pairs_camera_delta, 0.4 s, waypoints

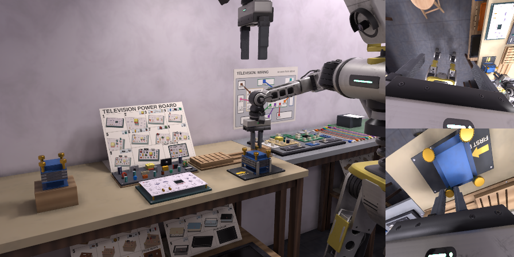R 281 76 1422, 2 98 22, -96 8 -25, 20. L 152 -186 812, 2 98 22, -19 -21 96, 110. Base. Camera 489, -2 -98 -22

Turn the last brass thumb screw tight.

R: position x=-1 y=-6 z=-2 rotation rx=+0.0 ry=-0.1 rz=-0.1 grip=+16 | L: position x=+0 y=+0 z=+0 | base forward=+0 left=+0 turn_left=+0.0
